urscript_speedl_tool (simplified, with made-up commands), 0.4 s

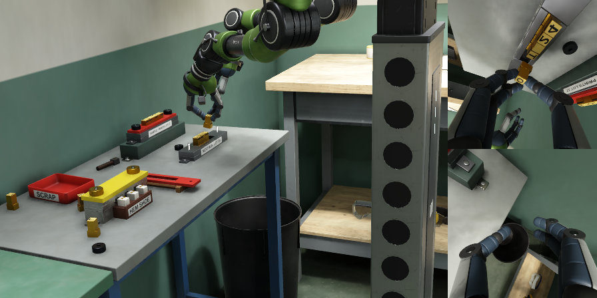R -60 410 1946, -47 82 32, -13 -43 90, 37, tips 0 -28 145, 12 27 147, -12 26 146. L -72 424 1696, 11 88 45, -99 9 7, 4, tips 0 12 145, 12 -14 147, -12 -5 146. Base. Camera 519, -2 30 95, 100 6 0

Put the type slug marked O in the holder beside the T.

right: speedl(in_tool([0.000, -0.001, -0.002, 0.00, 0.00, 0.00]), a=5)
right: rq_move(180)
right: set_thumb([0.000, 0.000, 0.000])
right: set_index([0.000, 0.000, 0.000])
right: set_middle([0.000, 0.000, 0.000])
left: speedl(in_tool([0.006, -0.001, 0.014, 0.00, 0.00, 0.01]), a=5)
left: rq_move(255)
left: set_thumb([0.000, 0.000, 0.000])
left: set_index([0.000, 0.000, 0.000])
left: set_middle([0.000, 0.000, 0.000])
set_base([0.000, 0.000, 0.000])
